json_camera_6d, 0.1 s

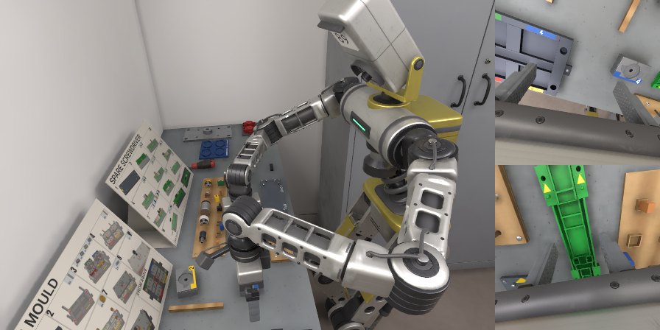R -11 204 1057, 7 85 52, -98 15 -12, 59. L 6 271 717, 7 85 52, -14 -51 85, 110. Base. Camera 758, -7 -85 -52
{"right": {"position": [-0.011, 0.204, 1.057], "rotation": [0.175, 0.507, -0.844, -0.982, 0.147, -0.116], "gripper": 0.059}, "left": {"position": [0.006, 0.271, 0.717], "rotation": [-0.988, 0.130, -0.085, -0.140, -0.511, 0.848], "gripper": 0.110}, "base": [0.000, 0.000, 0.000]}

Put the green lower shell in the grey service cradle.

{"right": {"position": [-0.010, 0.219, 1.065], "rotation": [0.175, 0.508, -0.843, -0.982, 0.153, -0.112], "gripper": 0.059}, "left": {"position": [0.006, 0.271, 0.717], "rotation": [-0.988, 0.130, -0.085, -0.140, -0.511, 0.848], "gripper": 0.110}, "base": [0.000, 0.000, 0.000]}
